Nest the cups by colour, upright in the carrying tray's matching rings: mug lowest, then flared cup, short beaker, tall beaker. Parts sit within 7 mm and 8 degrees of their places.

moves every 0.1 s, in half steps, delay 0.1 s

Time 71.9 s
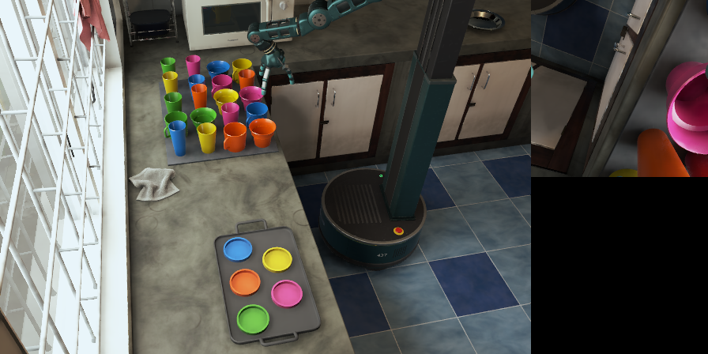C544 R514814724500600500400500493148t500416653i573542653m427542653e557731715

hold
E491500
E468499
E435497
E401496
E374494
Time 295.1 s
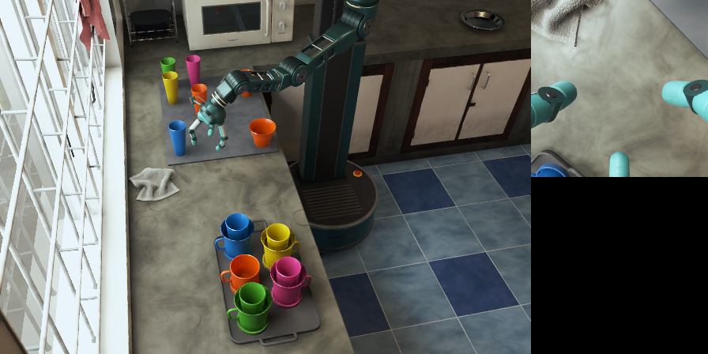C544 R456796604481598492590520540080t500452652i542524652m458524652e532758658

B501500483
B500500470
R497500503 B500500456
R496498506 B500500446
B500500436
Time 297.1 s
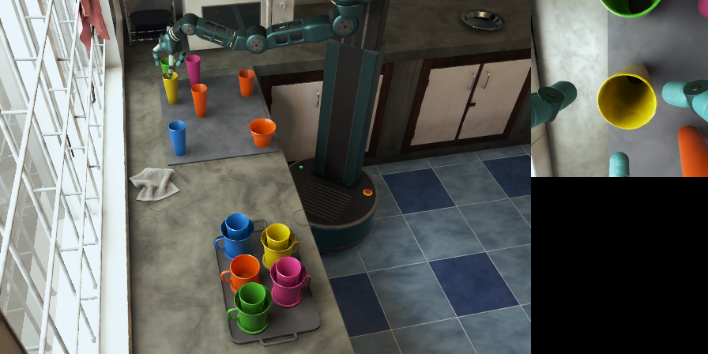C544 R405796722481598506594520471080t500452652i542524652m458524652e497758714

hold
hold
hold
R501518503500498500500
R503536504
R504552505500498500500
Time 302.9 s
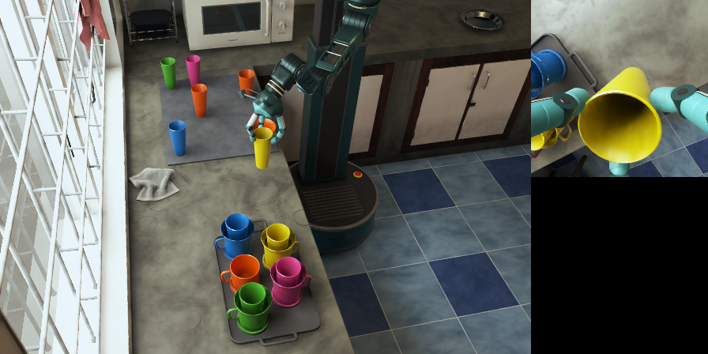C544 R505767576485598487578519559057t500464652i532519652m467519652e553757638

B550500499
B559500499
B564500500
B567500500
B568500500
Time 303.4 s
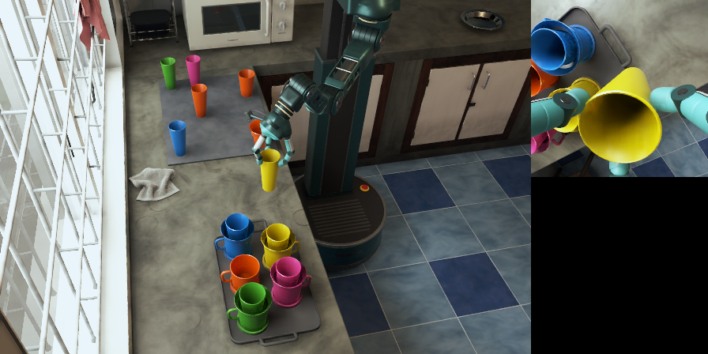C544 R512768544485598488578519559057t500464652i532519652m467519652e561756606

B567500499
B562500499
B555500499
B545500500
B534500500
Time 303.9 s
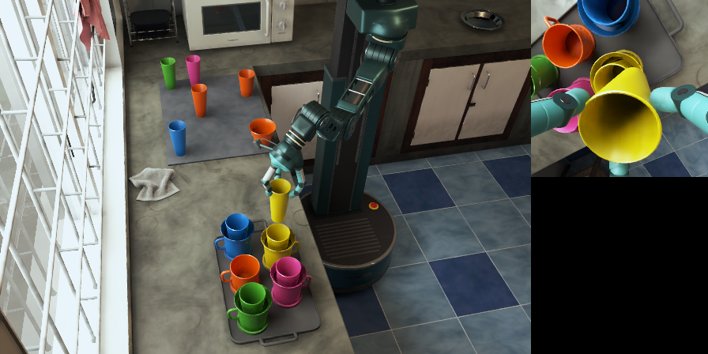C544 R519768516485598488578519559057t500464652i532519652m467519652e566756580

B522500500
hold
hold
hold
hold
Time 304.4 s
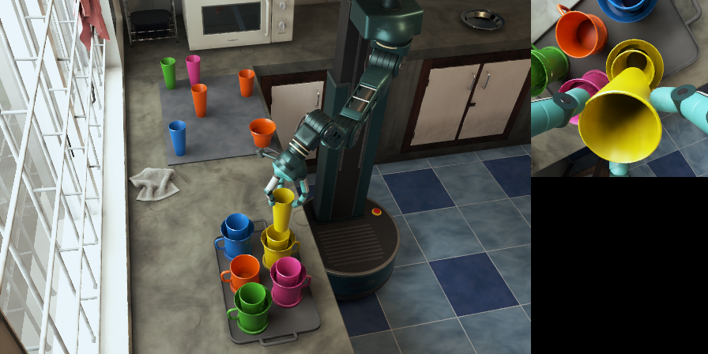C544 R520768509485598488578519559057t500464652i532519652m467519652e568756571

hold
hold
hold
hold
hold
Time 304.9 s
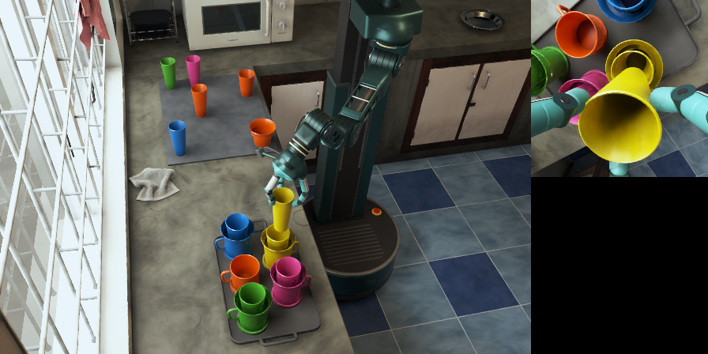C544 R520768509485598488578519559057t500464652i532519652m467519652e568756571

R493516498
R485538495502500499500
R488570496
R495592498
R500600500
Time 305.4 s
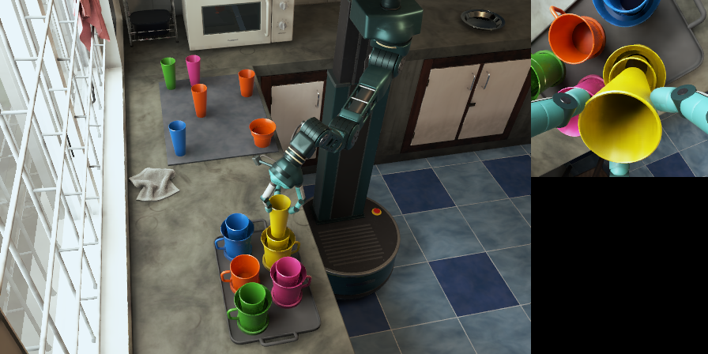C544 R518781509486598489579518559057t500464652i532519652m467519652e569763573

R500590500
R500574500
R501558502
R500538500
R500524500
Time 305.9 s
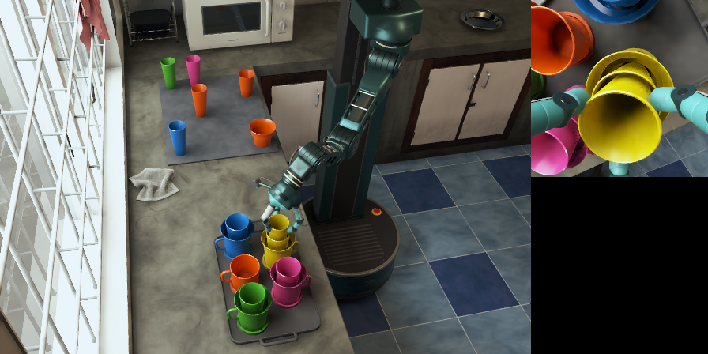C544 R518799509486598489579518559057t500464652i532519652m467519652e571774577

R500510500
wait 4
Rt500505499i492496498m508495498
R502498499t500502500i497499500m503498500
Rt500499500i501500500m499500500
R500498500t500499500i501501500m499501500
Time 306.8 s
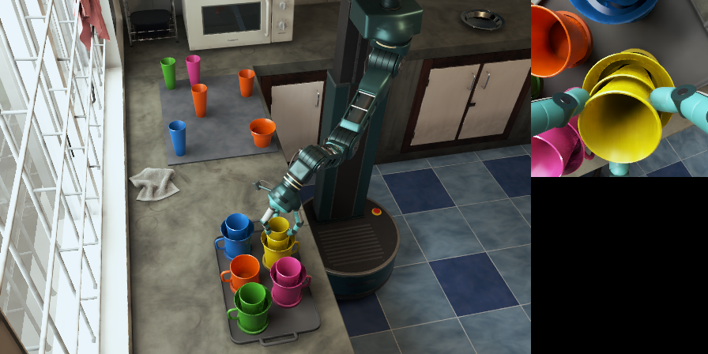C544 R518800509486598489579518559058t500464652i533519652m467519652e571774577

R500496500t500498500i502501500m498501500
R500494500t500498500i502501500m498501500
R500486500t500494500i505503500m495503500
R500474500t500493500
R502456499
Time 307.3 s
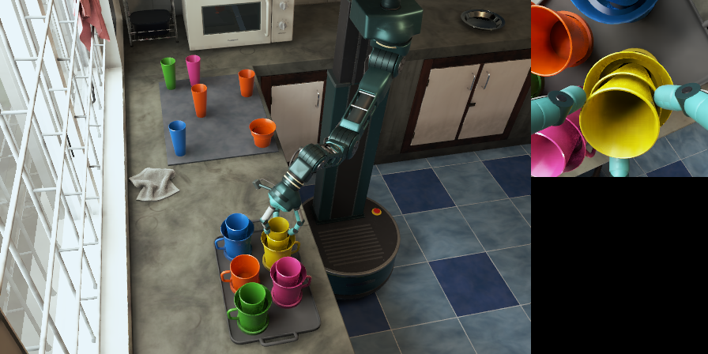C544 R518798509486598489579518559068t500459652i537521652m463521652e571774577

R506446498500498500500m499501500
R523458489499494498500t500497500i503502500m497502500
R547478477499490498500t500497500
R583494461502482499500
R611498448502474499500
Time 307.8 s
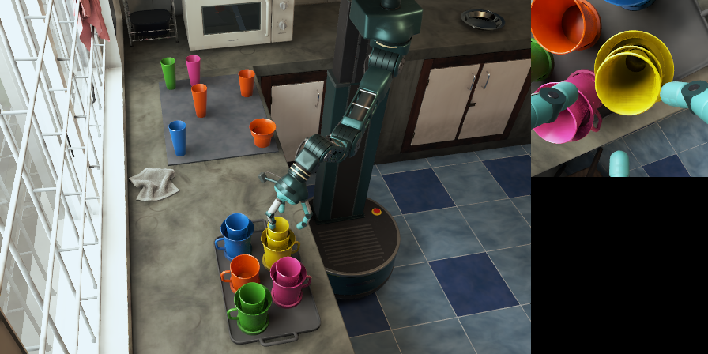C544 R527789504487598488574518565078t500452652i541524652m459524652e574769573

R628500439502470499500
R634500436501470497500
R633502435503470497500
R632508431504470499500
R631518429502470499500
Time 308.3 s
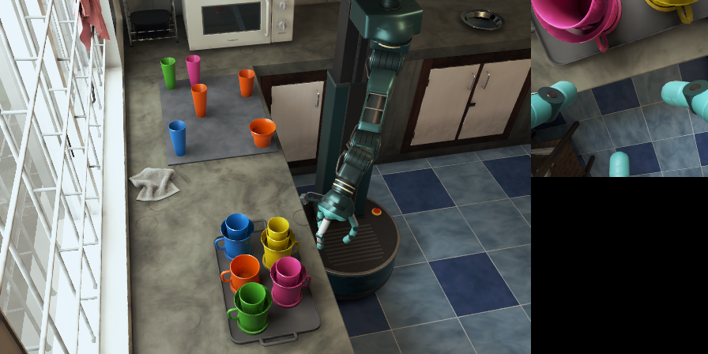C544 R558789489491599487557515581079t500452652i541524652m458524652e587768567

R629528430501470497500
R615530437499474498500
R596528449499480498500
R566520465499486498500
R541512479500492500500
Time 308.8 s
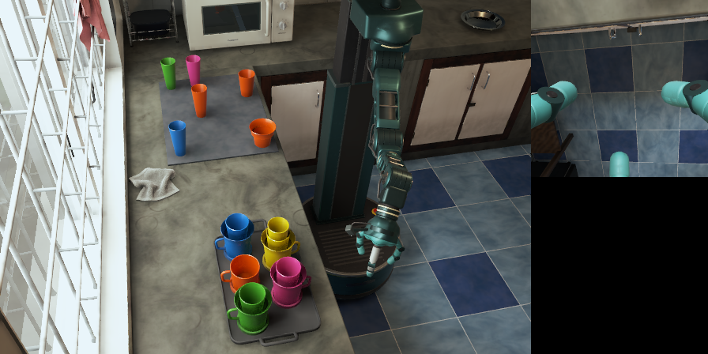C544 R588796473495599487536514592079t500452652i541524652m458524652e603758560

R518506491500496500500
R506502498
hold
hold
hold
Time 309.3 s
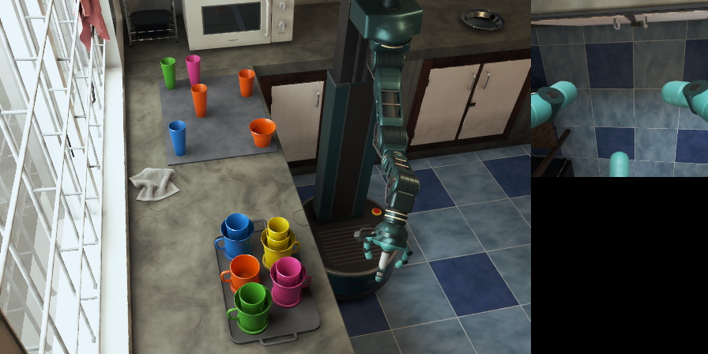C544 R591797472496599487535513593079t500452652i541524652m458524652e604757560

B499500500
B494500500
B483500500
B470500500
B458500500
B448500501
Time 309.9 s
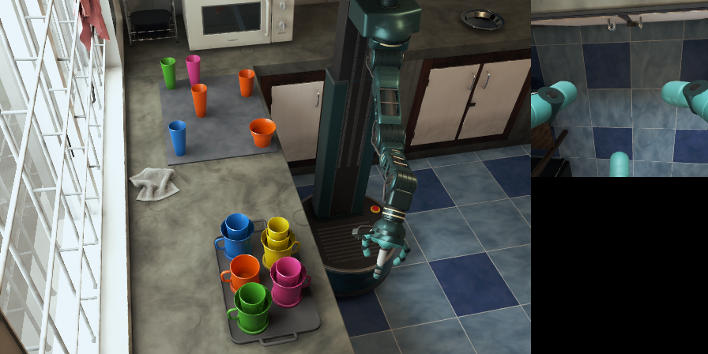C544 R590798477495599488535513593079t500452652i541524652m458524652e603757566

B440500501
B435500501
B432500501
B432500501
B434500500
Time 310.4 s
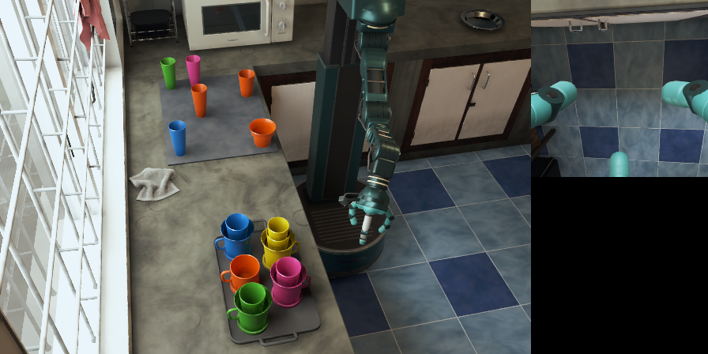C544 R582797511496599487535513593079t500452652i541524652m458524652e595757603

B440500500
B447500500
B456500501
B467500500
B479500500
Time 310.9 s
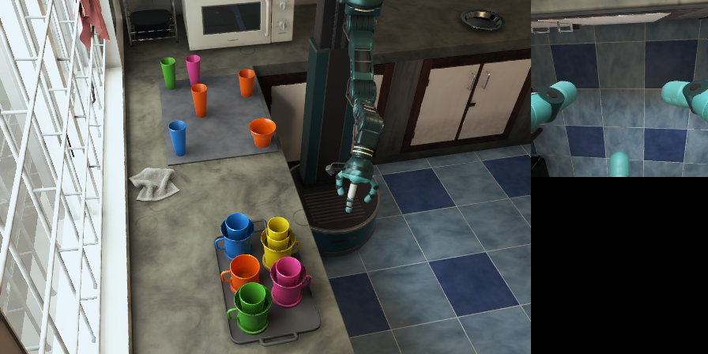C544 R576797539496599487534514593079t500452652i541524652m458524652e589757628

R500504496500500500500
B499500497
B501500490
B500500482
B500500475
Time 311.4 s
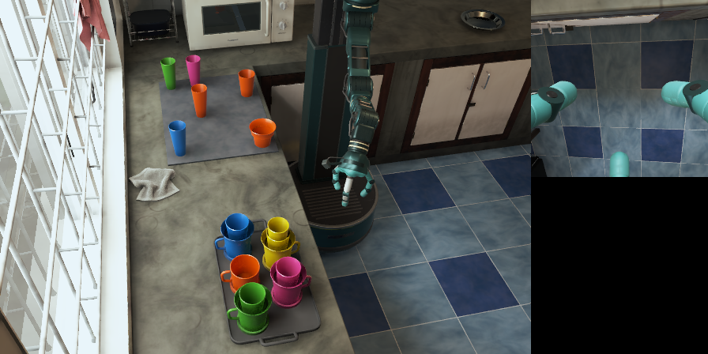C544 R574797542496599487535514593079t500452652i541524652m458524652e587758630

R497494503 B500500469
R498498501 B500500462
R499502498 B500500455
R497502499 B500500449
B500500444
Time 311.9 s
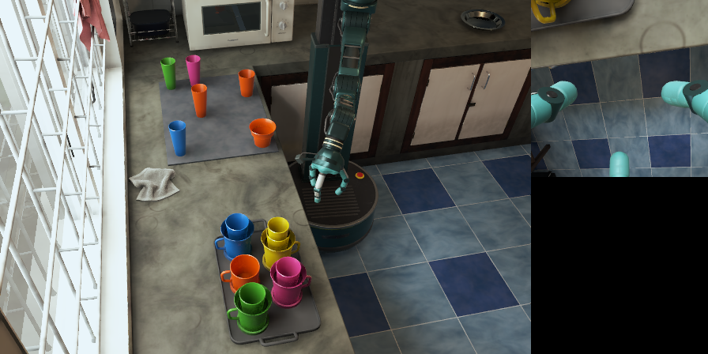C544 R551797545494599488546514588079t500452652i541524652m458524652e575758631

B500500439
B500500434
R500500500 B500500429
B500500425
R499500501 B500500422
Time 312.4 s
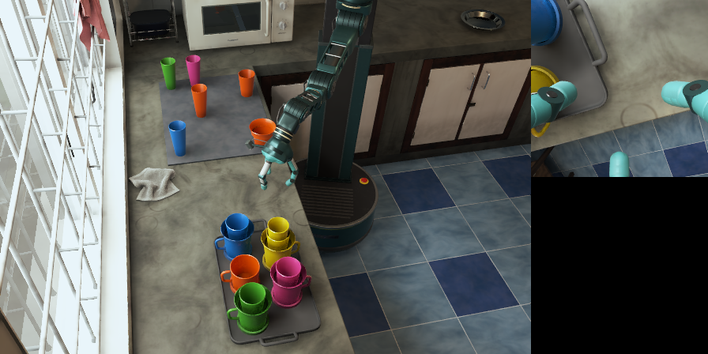C544 R505797561491599489566514573079t500452652i541524652m458524652e548757639

B500500419
B500500415
B500500413
B500500411
B500500411
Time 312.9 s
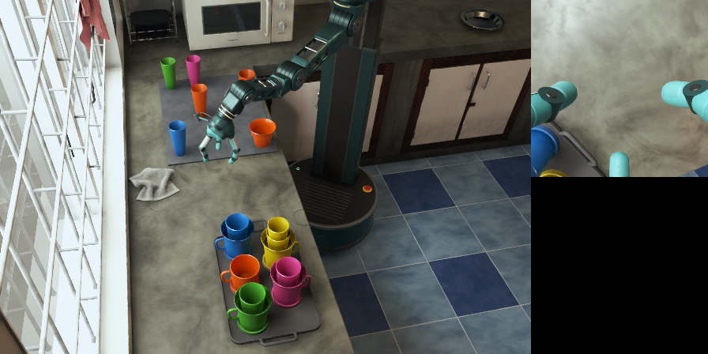C544 R458797594489599493585514551079t500452652i541524652m458524652e522758656

B500500410
B500500410
B500500410
B500500412
B500500414
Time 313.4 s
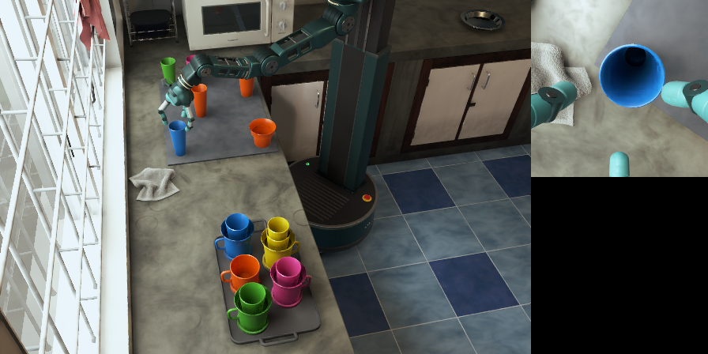C544 R421797642487599497597514521079t500452652i541524652m458524652e501758681

B500500416
B500500418
B500500422
B500500426
B500500430
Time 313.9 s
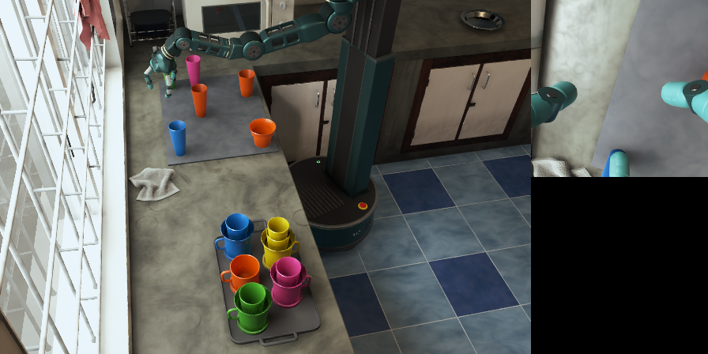C544 R404797690486599500599514495079t500452652i541524652m458524652e492758703

B500500435
B500500441
R500500498 B500500446
B500500452
B500500458
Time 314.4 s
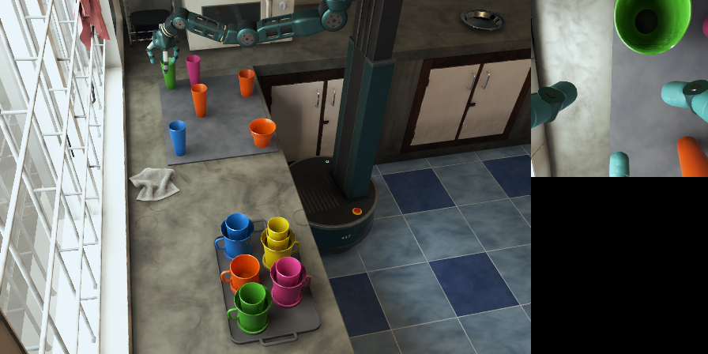C544 R399797736487599503595514471079t500452652i541524652m458524652e487757730

R501500497 B500500464
B500500471
B500500478
B500500485
R498498496 B500500491
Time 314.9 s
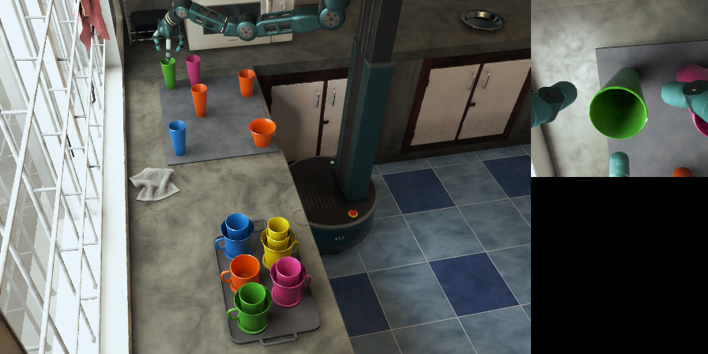C544 R401797757487599505591514461079t500452652i541524652m458524652e488758740

hold
hold
hold
hold
hold
R499500487500498500500
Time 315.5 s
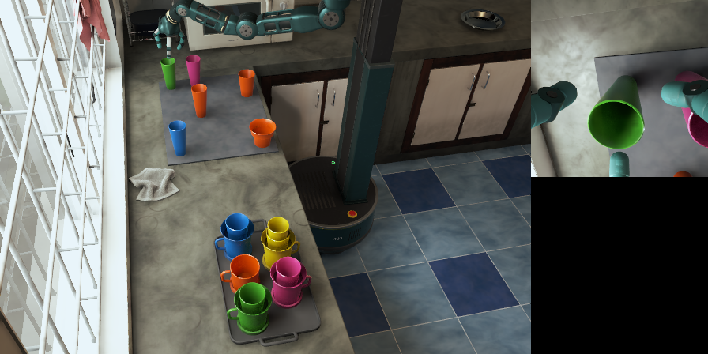C544 R401797759487599505590514460079t500452652i541524652m458524652e488757740

R496504473500496500500
R495520460500494500500
R494538459502492499500
R497548470
R499546487t500503500i498499500m502499500
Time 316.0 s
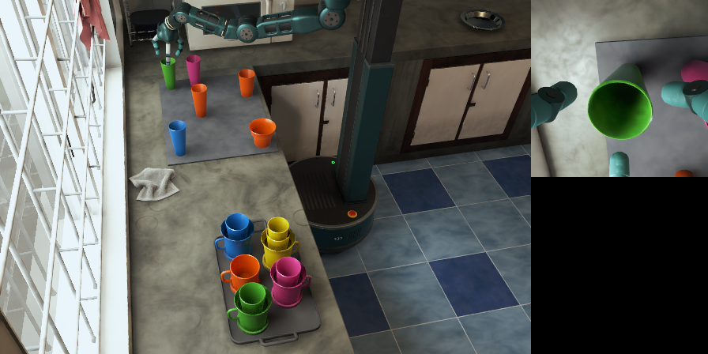C544 R399803750487599505592514464079t500452652i541524652m458524652e488760736

R499536498t500508500i493496500m507496500
R500522500t500512500i490494500m510494500
Rt500512500i490494500m510494500
Rt500507500
Rt500502499i496498499m504498499
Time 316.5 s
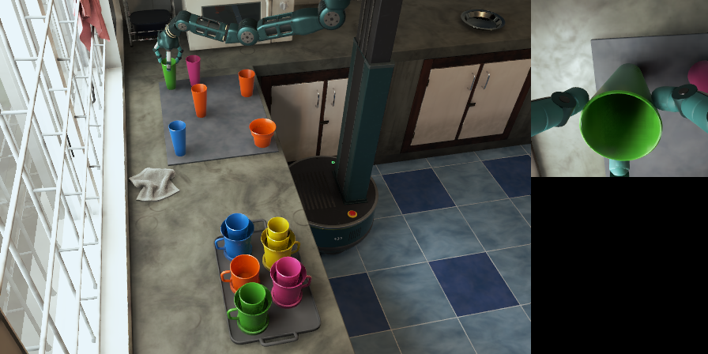C544 R399808750487599505592514464059t500463653i533519653m467519653e488762736

Rt500505498i491495497m509495497
Rt500508497i488493496m512493496
hold
R500498500
R502490499
R508476498
R527452496497502499500
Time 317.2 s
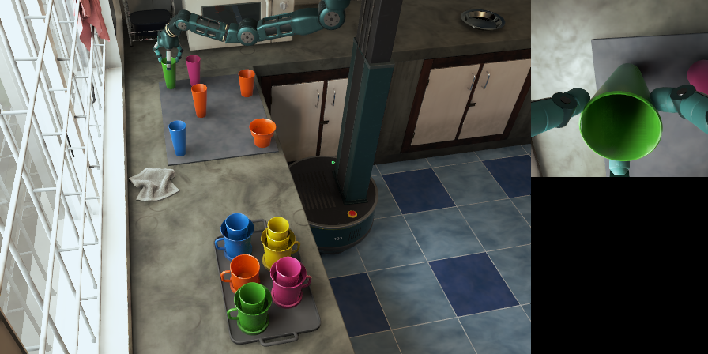C544 R400806750487599505592514464057t500464652i532519652m468519652e489763735

R545430492497506497500
R549402491497508497500
R540384492497506497500
R524376495
R509382500
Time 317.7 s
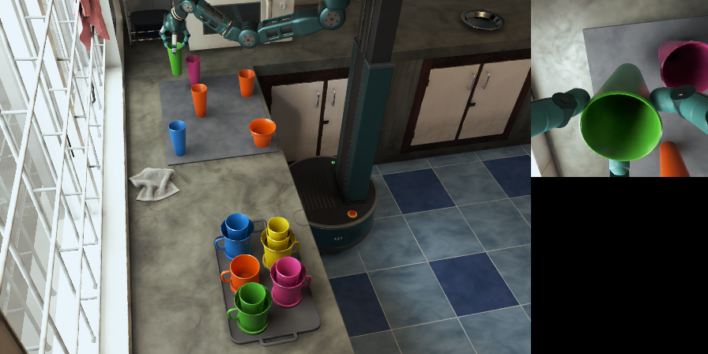C544 R409785748488599503591512460057t500464652i532519652m468519652e489765735

R500408500
R500440500
R502472499
hold
hold
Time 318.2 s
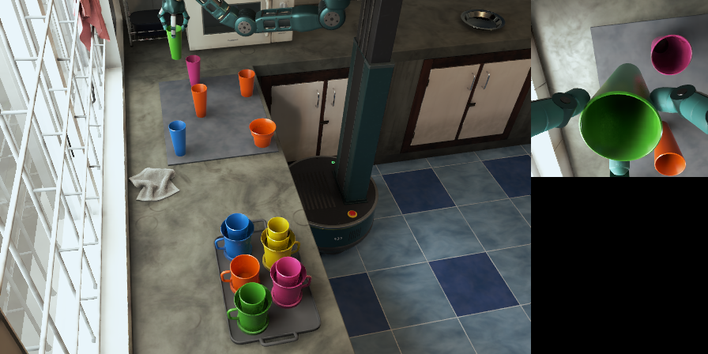C544 R410768748489599503591511460057t500464652i532519652m468519652e486751735

hold
hold
hold
R498500501
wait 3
B500500501
B500500505
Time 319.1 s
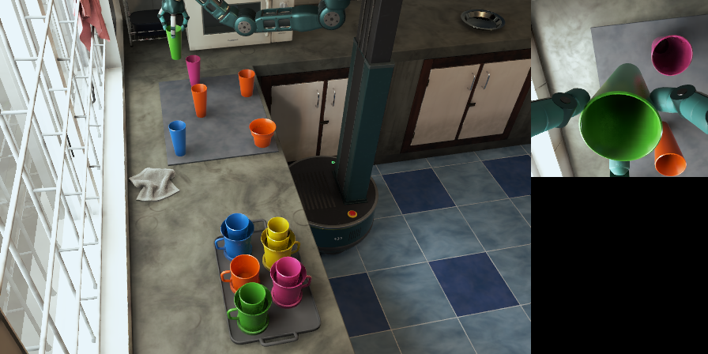C544 R410768748489599503591511460057t500464652i532519652m468519652e486751735

B500500513
B500500521
R501500497 B500500528
B500500534
R501500497 B500500540
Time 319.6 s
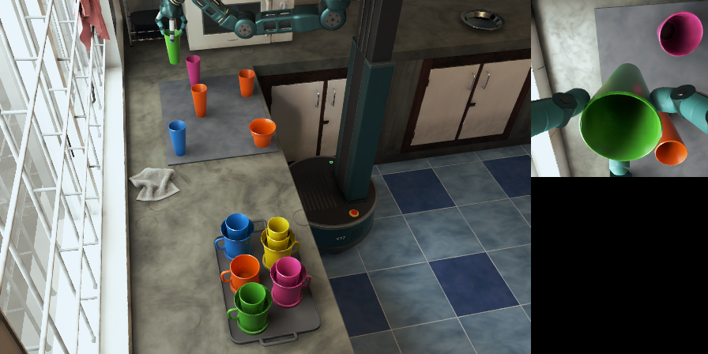C544 R409768734489599502594511467057t500464652i532519652m468519652e486751727

B500500547
B500500553
R499500498 B500500558
B500500563
B500500568
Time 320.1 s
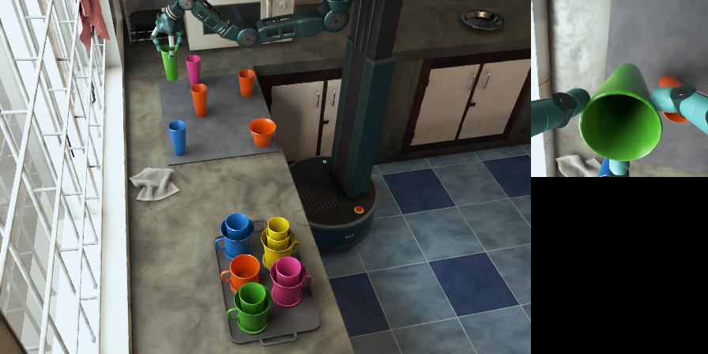C544 R412768699489599500598511486057t500464652i532519652m468519652e489751707

R502498498 B500500573
B500500577
B500500580
B500500583
B500500585
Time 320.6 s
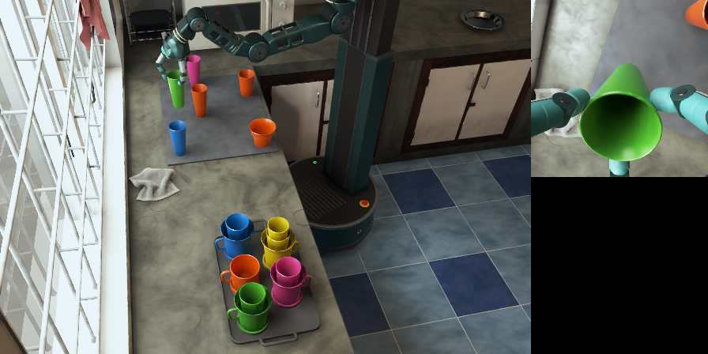C544 R428768652489599497599511513057t500464652i532519652m468519652e499751680

B500500587
B500500589
B500500590
B500500591
B500500590
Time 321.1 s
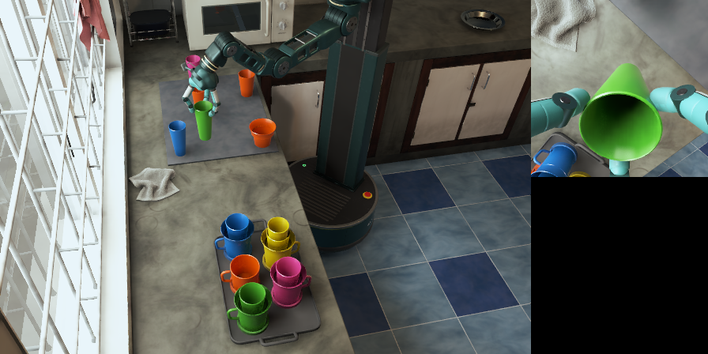C544 R461768605491599494589511543057t500464652i532519652m468519652e520751655

B500500589
B500500587
B500500585
B500500583
B500500580
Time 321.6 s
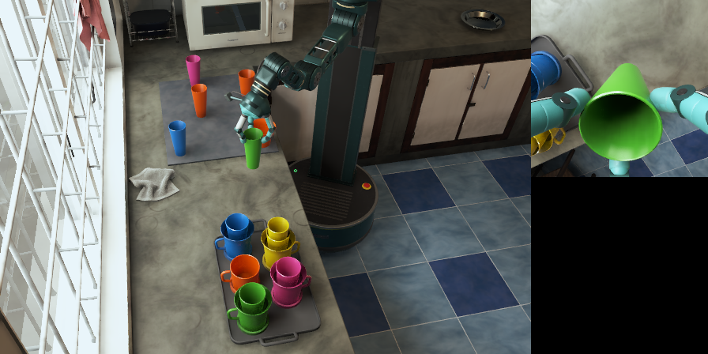C544 R506768572493599491572511569057t500464652i532519652m468519652e547751637

B500500576
B500500572
B500500567
B500500562
R498500501 B500500557
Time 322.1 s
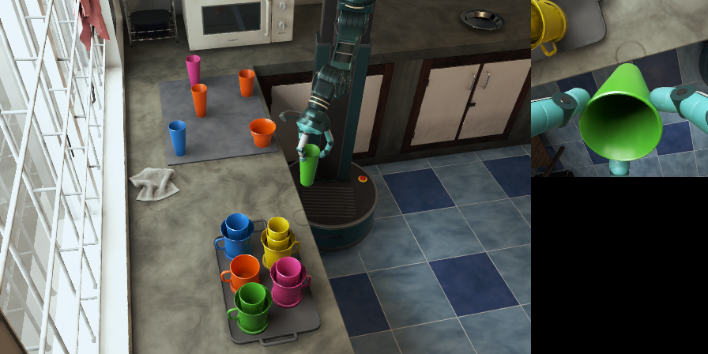C544 R549768556496599490552511584057t500464652i532519652m468519652e572751630

B500500552
B500500546
B500500539
R498500501 B500500532
B500500525
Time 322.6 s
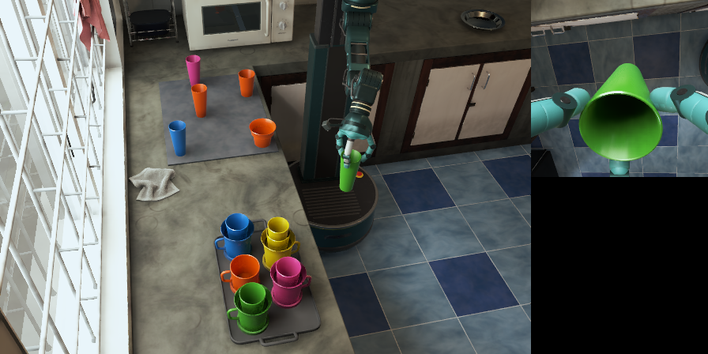C544 R576768552497599489539511591057t500464652i532519652m468519652e586751628

B500500518
R497500499 B500500512
R496500500
hold
hold
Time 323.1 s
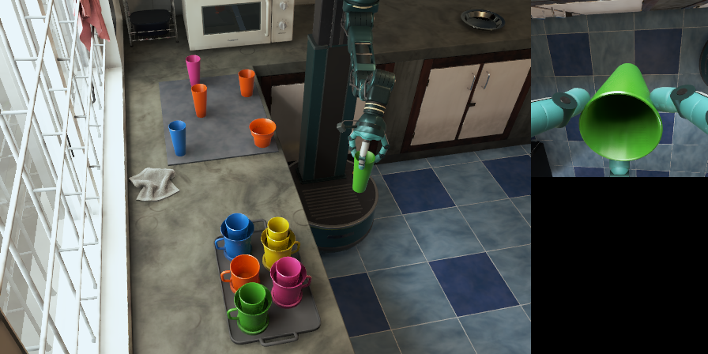C544 R584768552498599489535511593057t500464652i532519652m468519652e592751628

Rt500507499i490493497
Ri490493497
Ri490492497
Ri490492497m510493497
Ri490492497m510493497
Ri490492497m510493497
Ri490492497m510493497
Ri490492497m510493497
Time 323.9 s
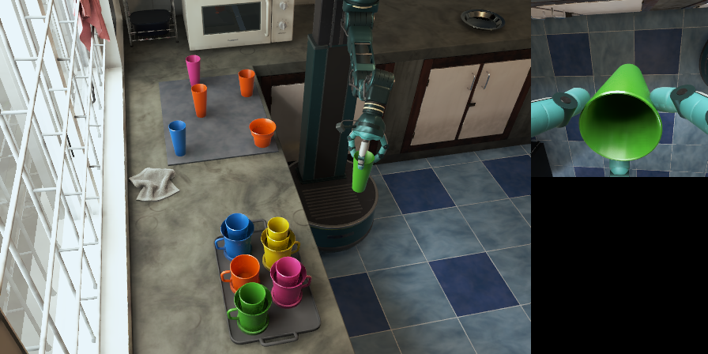C544 R583768552498599489535511593057t500464652i532518652m468519652e592751628

Ri490492497m510493497 B502500500
Ri490492497m510493497 B507500500
Ri490492497m510493497 B514500500
Ri490492497m510493497 B522500500
Ri490492497m510493497 B530500500
Ri490492497m510493497 B538500500
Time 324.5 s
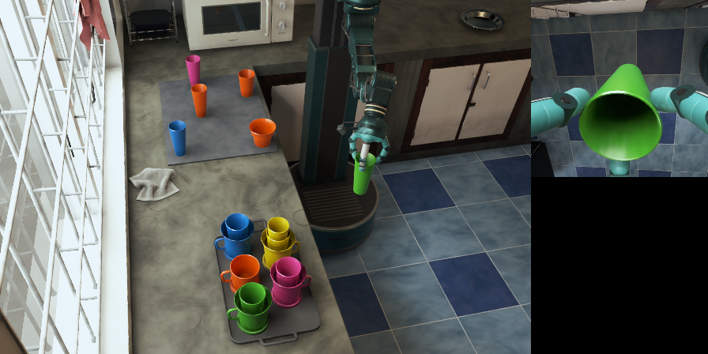C544 R584768547498599489535511593057t500464652i532518652m468519652e593751623

Ri490492497m510493497 B545500500
Ri490492497m510493497 B551500499
Ri490492497m510493497 B556500499
Ri490492497m510493497 B561500499
Ri490492497m510493497 B565500500
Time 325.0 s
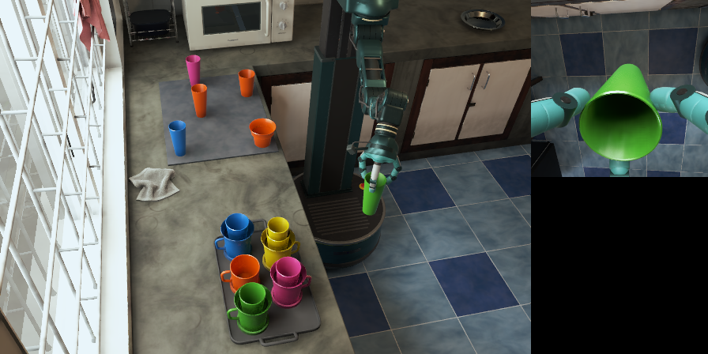C544 R590768521498599489535511593057t500464652i532518652m468519652e600751594

Ri490492497m510493497 B570500500
Ri490492497m510493497 B572500500
Ri490492497m510493497 B574500499
Ri490492497m510493497 B575500499
Ri490492497m510493497 B576500499
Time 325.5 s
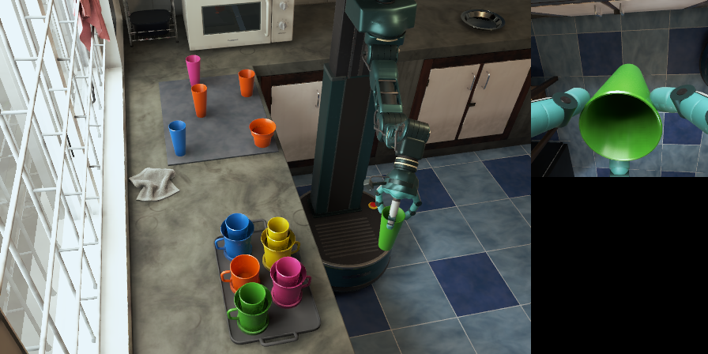C544 R598768485498599489535511593057t500464652i532518652m468519652e608751558

Ri490492497m510493497 B576500500
Ri490492497m510493497 B575500500
Ri490492497m510493497 B572500500
Ri490492497m510493497 B569500499
Ri490492497m510493497 B565500499
